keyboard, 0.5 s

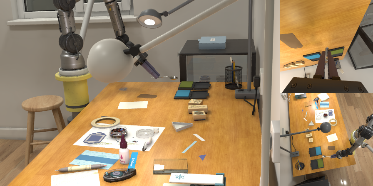R 50 533 2036, 66 73 -17, 45 -21 87, 7. Camera 1351, -2 29 96, 100 6 0

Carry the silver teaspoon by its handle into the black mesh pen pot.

> d38 r26 s2 i11 e13 l2 x2
